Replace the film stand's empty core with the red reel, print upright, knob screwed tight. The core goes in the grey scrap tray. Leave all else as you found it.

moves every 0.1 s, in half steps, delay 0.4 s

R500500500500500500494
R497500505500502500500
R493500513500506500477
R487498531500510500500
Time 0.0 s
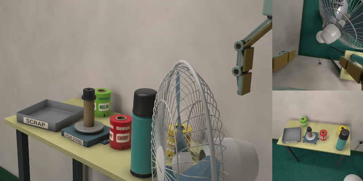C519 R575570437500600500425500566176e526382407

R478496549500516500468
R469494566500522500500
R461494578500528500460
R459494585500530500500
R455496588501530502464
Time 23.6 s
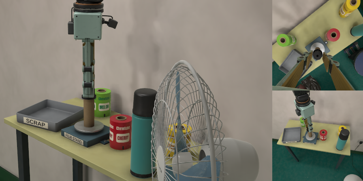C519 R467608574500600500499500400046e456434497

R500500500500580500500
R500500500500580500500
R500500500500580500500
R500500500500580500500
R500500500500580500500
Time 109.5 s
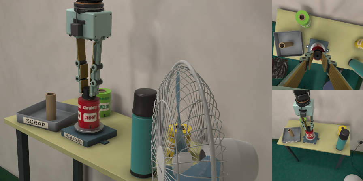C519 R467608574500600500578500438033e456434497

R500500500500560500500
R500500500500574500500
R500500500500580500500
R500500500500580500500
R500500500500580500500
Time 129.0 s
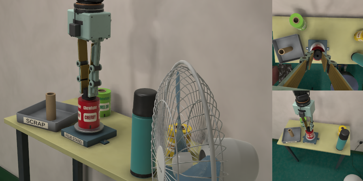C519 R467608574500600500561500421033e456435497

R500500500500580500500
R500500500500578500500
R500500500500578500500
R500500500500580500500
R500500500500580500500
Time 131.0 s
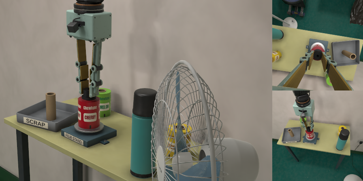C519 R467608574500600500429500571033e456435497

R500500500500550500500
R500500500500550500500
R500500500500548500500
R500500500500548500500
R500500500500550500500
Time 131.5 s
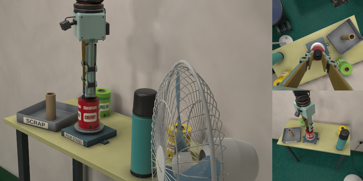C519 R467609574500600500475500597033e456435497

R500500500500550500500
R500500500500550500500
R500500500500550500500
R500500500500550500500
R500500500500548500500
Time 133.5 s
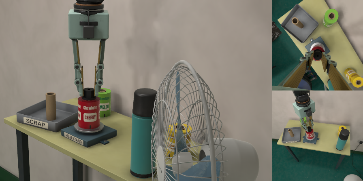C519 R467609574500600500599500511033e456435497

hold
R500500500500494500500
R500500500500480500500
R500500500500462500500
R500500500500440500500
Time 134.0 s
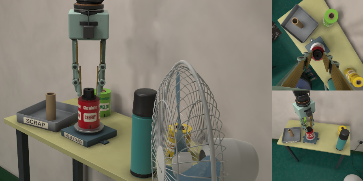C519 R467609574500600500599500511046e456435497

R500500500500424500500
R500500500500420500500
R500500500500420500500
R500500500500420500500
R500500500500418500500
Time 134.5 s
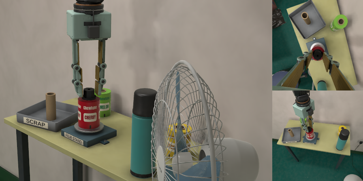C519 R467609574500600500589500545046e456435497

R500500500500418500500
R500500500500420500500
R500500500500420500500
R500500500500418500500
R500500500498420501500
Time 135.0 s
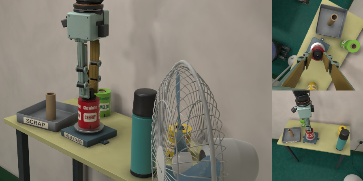C519 R467609574500600500533500595046e456435497

R500500500498420501500
R500500500500420500500
R500500500500422500500
R500500500500450500500
R500502500500482500500
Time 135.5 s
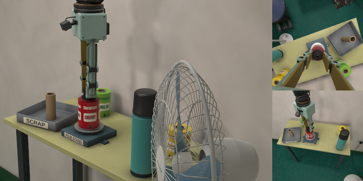C519 R467609574500600500451500587046e456435497

hold
R500500500500500500481
hold
hold
hold
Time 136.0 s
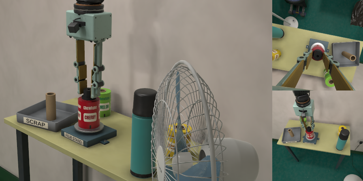C519 R467609574500600500422500562046e456435497

hold
hold
R500500500500502500500
R500500500500516500500
R500500500500530500500
R500500500500540500500
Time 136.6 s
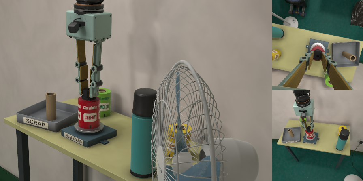C519 R467609574500600500422500562033e456435497

R500500500500546500500
R500500500500548500500
R500500500500548500500
R500500500500548500500
R500500500500548500500
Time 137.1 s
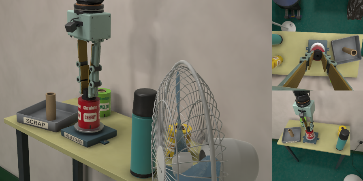C519 R467609574500600500436500576033e456435497

R500500500500548500500
R500500500500548500500
R500500500500548500500
R500500500500548500500
R500500500500548500500
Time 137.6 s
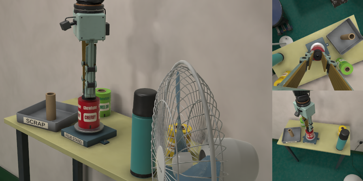C519 R467609574500600500476500597033e456435497

R500500500500548500500
R500500500500548500500
R500500500500548500500
R500500500500548500500
R500500500500548500500
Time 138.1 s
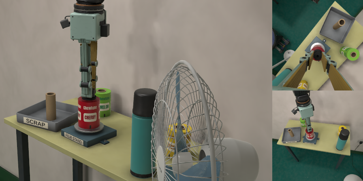C519 R467609574500600500522500598033e456435497

R500500500500548500500
R500500500500548500500
R500500500500548500500
R500500500500548500500
R500500500500548500500
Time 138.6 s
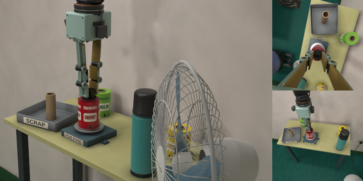C519 R467609574500600500563500578033e456435497

R500500500500548500500
R500500500500548500500
R500500500500546500500
R500500500500530500500
hold
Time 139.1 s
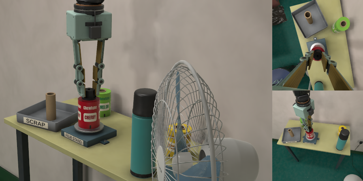C519 R467609574500600500591500541033e456435497

hold
R500500500500502500513
hold
hold
hold
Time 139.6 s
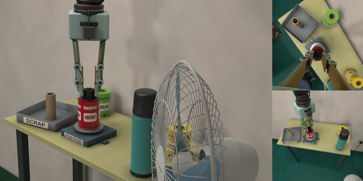C519 R467609574500600500599500511033e456435497

hold
hold
R500500500500498500500
R500500500500486500500
R500500500500472500500
R500500500500450500500
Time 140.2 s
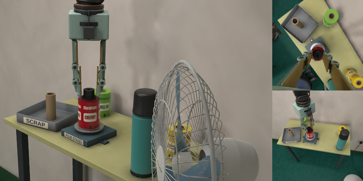C519 R467609574500600500599500511046e456435497

R500500500500428500500
R500500500500420500500
R500500500500418500500
R500500500500418500500
R500500500500420500500
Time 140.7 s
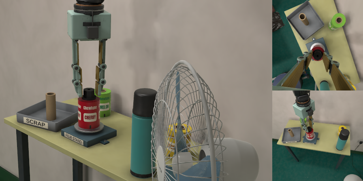C519 R467609574500600500592500539046e456435497

R500500500500420500500
R500500500500418500500
R500500500500418500500
R500500500500420500500
R500500500500420500500
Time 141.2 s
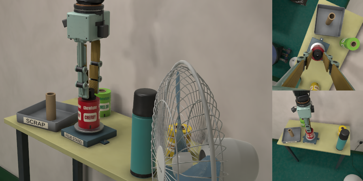C519 R467609574500600500539500592046e456435497

R500500500500420500500
R500500500500418500500
R500500500500418500500
R500500500500438500500
R500500500500472500500
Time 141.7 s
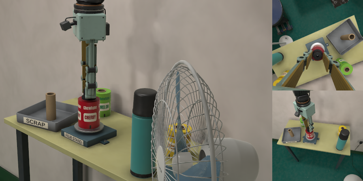C519 R467609574500600500456500590046e456435497

R500500500500494500500
hold
R500500500500500500481
hold
hold
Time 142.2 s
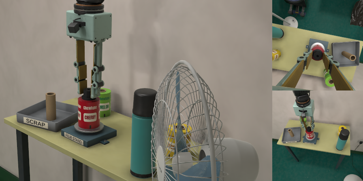C519 R467609574500600500422500562046e456435497

hold
hold
hold
hold
hold
R500500500500510500500
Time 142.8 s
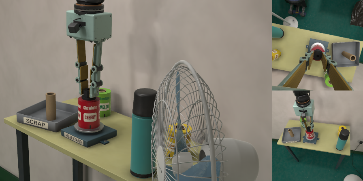C519 R467609574500600500422500562033e456435497

R500500500500524500500
R500500500500538500500
R500500500500548500500
R500500500500500500500
hold
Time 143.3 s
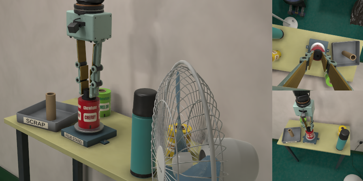C519 R467609574500600500426500567033e456435497

hold
hold
hold
hold
R500500500500496500500
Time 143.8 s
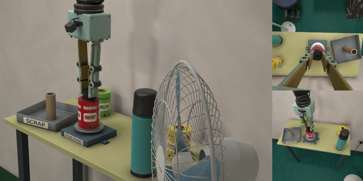C519 R467609574500600500434500575033e456435497

R500500500500502500500
R500500500500506500500
R500500500500510500500
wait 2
R500500500500510500500
R500500500500514500500
R500500500500516500500
R500500500500518500500
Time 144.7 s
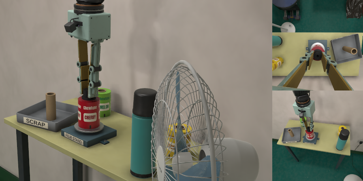C519 R467609574500600500435500576033e456435497

hold
hold
R500500500500512500521
hold
hold
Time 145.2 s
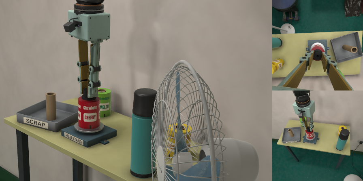C519 R467609574500600500439500579033e456435497

hold
hold
hold
hold
hold
R500492500
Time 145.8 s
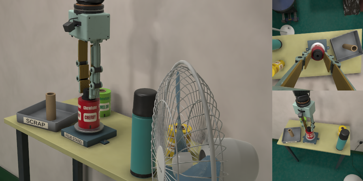C519 R467609574500600500442500582054e456435497

R500480500500500500508
R500460500
R500444500500500500517
R500426500
R500418500498500501506
R500422500
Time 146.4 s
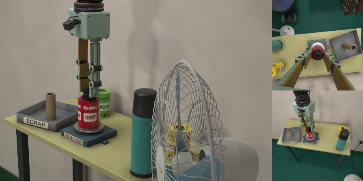C519 R467606574500600500443500582057e456432496

R500438500
R500458500
R500476500
R500490500
R500498500500500500503
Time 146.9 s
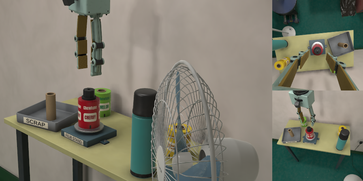C519 R467588574500600501443499582078e455421490

hold
hold
hold
hold
hold
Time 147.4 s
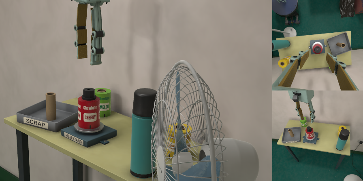C519 R467581574500600500443500582077e455417487

hold
hold
hold
hold
hold
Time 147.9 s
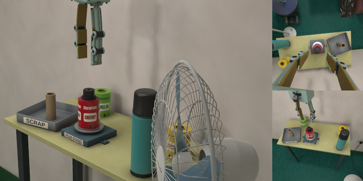C519 R467581574500600500443500582080e455417487

hold
hold
hold
hold
hold
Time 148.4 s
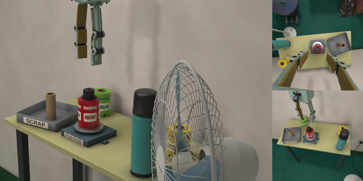C519 R467581574500600500443500582080e455417487

done
